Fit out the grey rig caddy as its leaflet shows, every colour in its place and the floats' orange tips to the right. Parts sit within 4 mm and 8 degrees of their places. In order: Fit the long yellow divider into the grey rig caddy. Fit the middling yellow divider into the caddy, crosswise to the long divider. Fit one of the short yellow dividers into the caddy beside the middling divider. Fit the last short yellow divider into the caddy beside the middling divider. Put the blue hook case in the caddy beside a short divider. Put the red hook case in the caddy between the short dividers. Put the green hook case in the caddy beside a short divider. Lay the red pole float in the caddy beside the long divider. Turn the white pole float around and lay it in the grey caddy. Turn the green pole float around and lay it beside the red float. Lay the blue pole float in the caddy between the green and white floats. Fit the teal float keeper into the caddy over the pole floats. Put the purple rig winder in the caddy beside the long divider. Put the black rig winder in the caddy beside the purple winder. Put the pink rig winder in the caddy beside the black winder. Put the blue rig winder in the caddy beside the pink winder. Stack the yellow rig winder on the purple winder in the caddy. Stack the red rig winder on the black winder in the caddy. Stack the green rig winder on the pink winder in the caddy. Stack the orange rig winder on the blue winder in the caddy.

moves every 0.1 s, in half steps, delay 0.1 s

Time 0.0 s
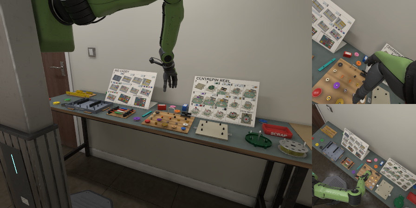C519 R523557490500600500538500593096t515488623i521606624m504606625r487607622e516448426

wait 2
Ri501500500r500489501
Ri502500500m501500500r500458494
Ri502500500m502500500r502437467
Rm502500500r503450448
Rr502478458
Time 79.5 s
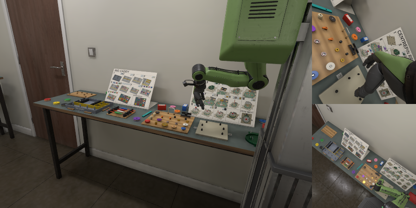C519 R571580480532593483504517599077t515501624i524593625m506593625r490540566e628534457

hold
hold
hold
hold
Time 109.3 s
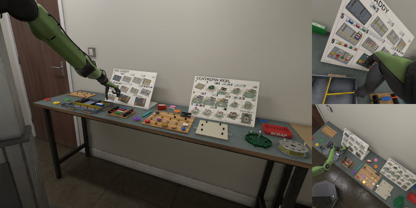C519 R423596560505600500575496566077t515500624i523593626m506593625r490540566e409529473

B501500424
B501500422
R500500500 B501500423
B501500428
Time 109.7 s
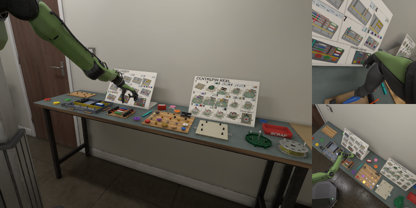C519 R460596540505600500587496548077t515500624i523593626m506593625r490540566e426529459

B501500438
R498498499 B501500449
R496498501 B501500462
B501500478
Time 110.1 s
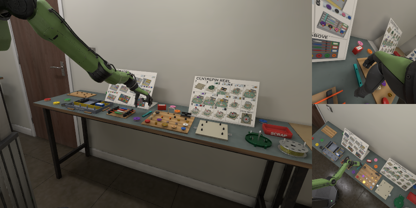C519 R484597520504600499594496533077t515500624i523593626m506593625r490540566e439529444

R498498501 B502500491
R497498503 B509500496
B521500491
B534500482
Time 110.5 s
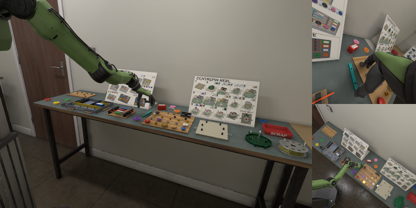C519 R487596519504600499595496531077t515500624i523593626m506593625r490540566e441529442

R501504504 B545499472
R503504503 B554498466
B562497463
B567497462
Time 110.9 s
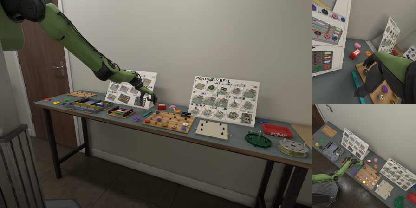C519 R492596530504600499597496525077t515500624i523593626m506593625r490540566e441529454

B570496463
B570496464
B568496466
B563497470
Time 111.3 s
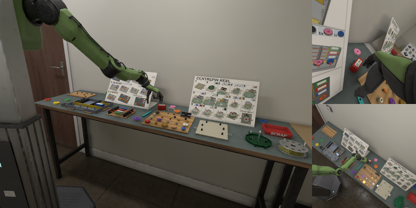C519 R503596544504600498599496515077t515500624i523593626m506593625r490540566e445529473

B556497474
B547497479
B536498485
R499498498 B524498492
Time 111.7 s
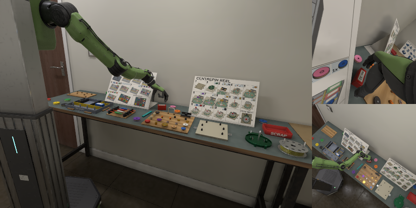C519 R512597553504600497600496508077t515500624i523593626m506593625r490540566e449529488

B512498498
hold
hold
hold
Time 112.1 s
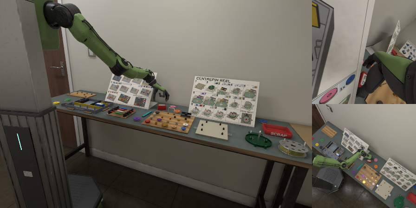C519 R513597556504600498600496507077t515500624i523593626m506593625r490540566e450529493

hold
hold
hold
hold
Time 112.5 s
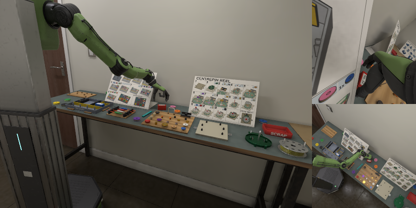C519 R513597556504600498600496507077t515500624i523593626m506593625r490540566e450529493

R508504486501502498500 B500500500
R516512473499504498500
R517522471
R511526482500502500500
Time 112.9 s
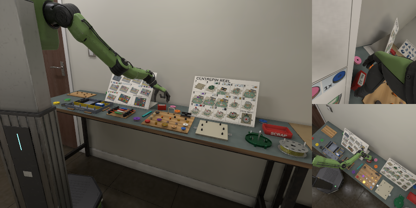C519 R516598553505600497600496505077t515500624i523593626m506593625r490540566e450529492

R505526489501500502500
R501524496
R500522500501500502500
R500518500501500502500
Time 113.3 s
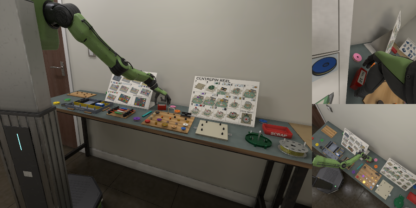C519 R517603551503600498600497505077t515500624i523593626m506593625r490540566e450529493

R500510500
hold
hold
Rt500504500i500498500m500496500
Rt500505500i500497500m500495500
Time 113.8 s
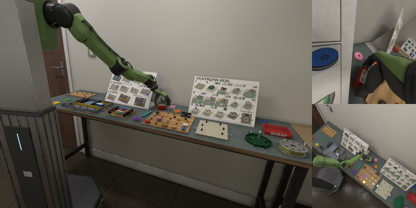C519 R517605551502600499600498505077t515500624i523593626m506593625r490540566e449529495

Ri500497500m500495500
Rt500504500i500497500m500495500
Rt500504500i500497500m500495500
Rt500504500i500497500m500495500
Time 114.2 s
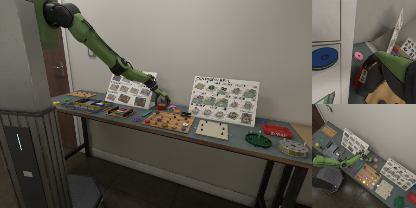C519 R517605551502600499600498505067t515506624i523589626m506586625r490540566e449529495

Rt500504500i500497500m500495500
Rt500499500i500497500m501500500
Ri500496500m500501500
hold
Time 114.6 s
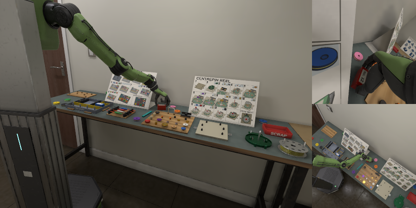C519 R517605551502600498600498505063t516507624i523585626m507584625r490540566e449529495

Ri500496500
Rt500502500i500501500m500499500
Rt500507500i500499500m500497500r500500499
Rt500512500i500497500m500495500r500500497
R500498500t500510500i500495500
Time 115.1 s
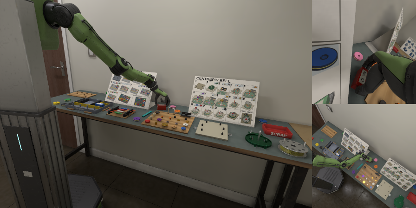C519 R517605551502600498600498505062t515507624i523584626m506584625r490540566e449529495

R500486500501500498500t500510500i500494500m500494499r500500497
R500470500499502496500r500500497
R503446497498510493500
R507434491498518493500r500500497
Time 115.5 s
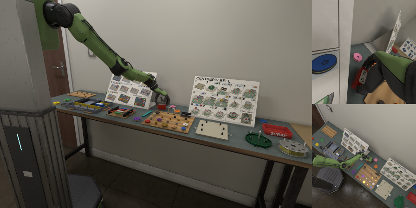C519 R517603551504600498600496505060t515508625i524583626m506583625r490540562e450529493

R501438490501528496500
R491454487502536499500r500501497
R481466488504538501500
R479474488504538501500
